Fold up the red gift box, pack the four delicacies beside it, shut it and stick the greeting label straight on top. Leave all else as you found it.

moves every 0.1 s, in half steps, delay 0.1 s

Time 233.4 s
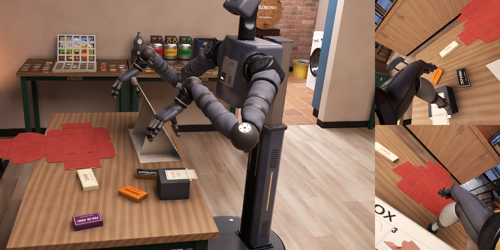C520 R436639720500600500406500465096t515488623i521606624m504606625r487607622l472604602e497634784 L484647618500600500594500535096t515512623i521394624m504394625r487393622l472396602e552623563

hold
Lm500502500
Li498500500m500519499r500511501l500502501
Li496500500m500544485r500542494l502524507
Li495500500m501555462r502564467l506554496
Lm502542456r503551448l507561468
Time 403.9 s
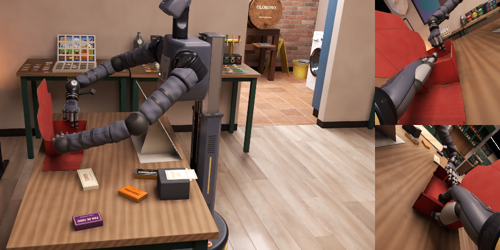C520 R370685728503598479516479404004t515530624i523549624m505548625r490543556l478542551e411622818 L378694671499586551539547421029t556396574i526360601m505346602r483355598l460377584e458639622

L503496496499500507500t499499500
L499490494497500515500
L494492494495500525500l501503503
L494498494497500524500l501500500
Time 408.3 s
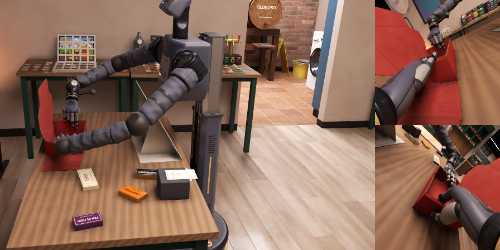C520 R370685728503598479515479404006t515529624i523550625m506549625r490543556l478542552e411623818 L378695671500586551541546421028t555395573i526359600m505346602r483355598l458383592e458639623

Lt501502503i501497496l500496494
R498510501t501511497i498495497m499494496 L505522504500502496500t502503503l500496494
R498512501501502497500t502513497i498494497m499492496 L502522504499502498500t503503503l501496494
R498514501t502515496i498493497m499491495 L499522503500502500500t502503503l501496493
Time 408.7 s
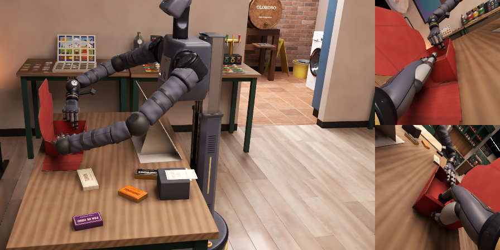C520 R370685728503598479515478403005t515529624i523549624m506549625r490543556l478542552e411623818 L378695671499586551541547421028t554396573i527359601m505346602r483355598l458380589e458639623

R498516501501502497500l500500499 L500522504501502502500t504503503l502496492
R498522501499502498500 L502522504t504503503i500501500l501497493
R496530502499502498500 L503524501499502498500i500497496l501498495
R497538504 Lt502503503i500497496l500498497
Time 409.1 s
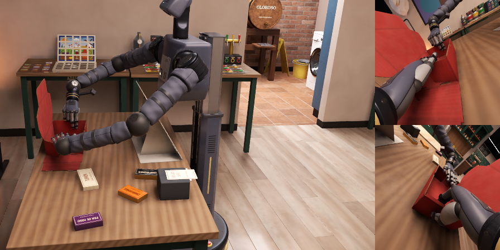C520 R370685728502597478514477404005t515529624i522549624m505548625r490544556l478542551e412623818 L378695672497586551540548422028t556396574i526361602m505346602r483355598l460376581e458639623

R497546504500502496500t501516496i499496499m500494497r500499500 L501524502t500502503l500499499
R498550505499500494500 Lt500502503l500499500
R498552505499500494500 L502524499t501502503l500500501
R498554505 Ll500500502
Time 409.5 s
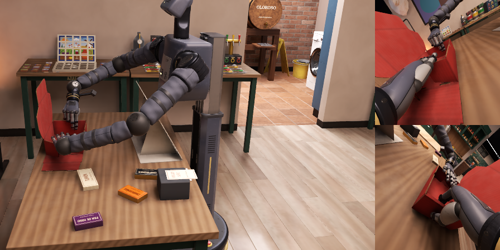C520 R370686728501597476515476404005t516528625i522548624m506548624r490544556l478542551e412624818 L378695672497586551539548421028t554396574i526360601m505346602r483355598l460375580e457639624

R498558505 Lt501502503l500501503
R499558507 Ll500502503
R499558507 Ll500502503
Ll500502503
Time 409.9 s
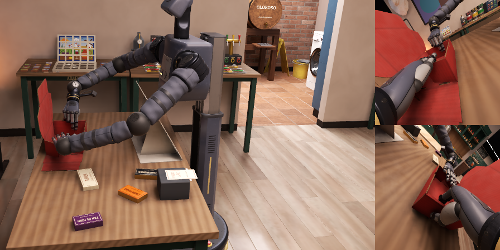C520 R370686728499597476515476404006t516527625i522548624m506547624r490544555l478542551e412624818 L378695672498586551539548421028t552395574i526360601m505346602r483355598l460376583e457639624

R499556510 Lt503503503
Lt504503503
hold
R500556509 Lt504503502
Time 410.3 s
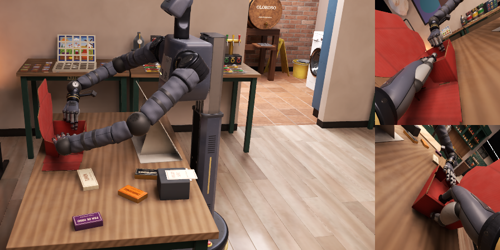C520 R370686728499597476515477404006t516527625i522548624m506547624r490544555l478542551e412624818 L378695672498586551539548421028t554396575i526360601m505346602r483355598l460378585e457639624

Re502516492 L496524502t505503502
R500554509 L496522502
R501538506503502489500 L496514502e500496496
R501518502506502490500 L497504504
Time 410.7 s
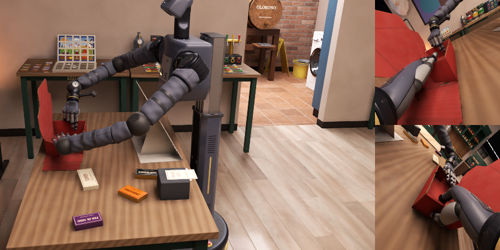C520 R370686728500597477515478404005t516527625i522548624m506548625r490544556l478542551e411623818 L378695672498586551540548421029t557397575i526360601m505346602r483355598l460378585e457639623

R500510500504500491500 L498484496496500500500t503503502
R500508500 L503462485494498501500
R500506500 L509452454488494502500t499499499
L518460424479488502500t497497498
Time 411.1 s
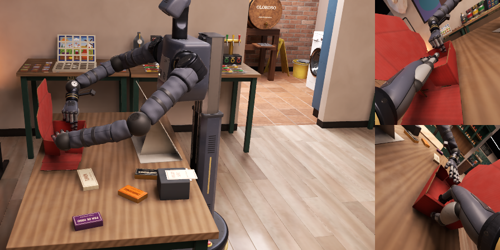C520 R370686728502598479515479403005t515528625i522549625m506548625r490543555l478542551e411623818 L379689667496589546541543420031t559399576i526359601m505346602r483355598l460378585e462635614

Ri499495497m499493496 L522470402470482498500e548446424
L522476393467480493500t497498499e543438432
L508482389461480491500e525438450
L494490392456482494500t501500500e505442468
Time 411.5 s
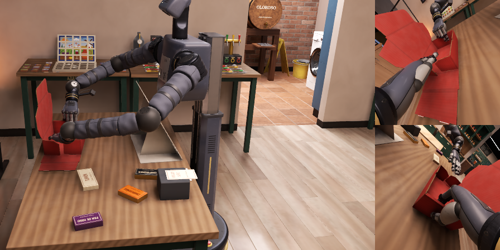C520 R370686727502598479515479403005t515528625i522549624m506548625r490543555l478542551e411623818 L382683643495598521554520418029t556396575i526359601m505346602r483355598l460378585e471623600

L491494428469488496500t499500500
L495498473487496498500
L498502496497500499500t497499500i500501500
Lt498499500i500497496
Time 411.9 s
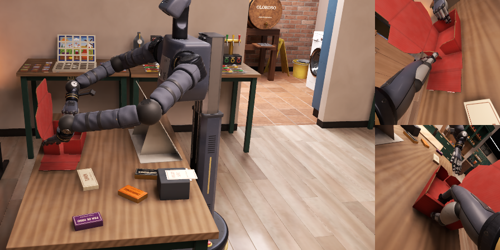C520 R370686727503598479515479403005t515528625i522549624m506548625r490543555l478542551e411623818 L381682633496600506558508419028t555396575i526360601m505346602r483355598l460378585e470617598

Lt501500500
Lt508505502i499498498m499503503
Lt522527516i495510509m499530519r500517514l500504505
Lt518556535i492524518m499582516r503562522l504532518
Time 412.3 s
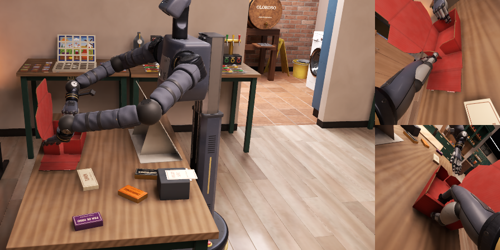C520 R370686727503598479515479403005t515528625i522549624m506548625r490543555l478542551e411623818 L381682633495600506558508419030t564403579i524361603m504354609r483359601l460378586e470617598

Lt489582545i491528519m502602478r506596494l514571507
Lt443591534i494525513m503575456r507583459l517576475
Lt446560518r503542448l510549459
Lt461535501r501510472l507515470
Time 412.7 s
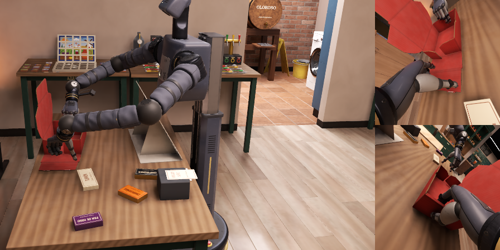C520 R370686727502598479515479403005t515528625i522549624m506548625r490543555l478542551e411623818 L381682633495600506558508419059t530499626i515393623m506456582r489460577l475461574e470618598

Lt486514497i500501501m500501494r501501492l504501490
Lt493507498m500500495r500500496l502500495
Ll501499496
Rt501516496i499495499 Lt498499500i500501500
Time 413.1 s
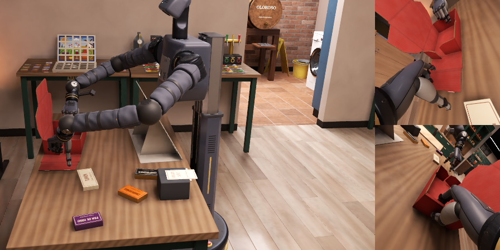C520 R370686727502598479515479403005t515528625i522549624m506548625r490543555l478542551e411623818 L381682633495600506558508419072t516512623i515394624m506457575r490460567l479461561e470618598

Rt501508498i500498499m500497498 Lt500490502i500509502
R502504504t500499500i500500499m500501500 Lt500486502i500511502
R501502502501502497500t500498500i500502499m500502500 Lt500487501i500516497
R500496500501504497500t500497500i500503500m500503500 Li500513493
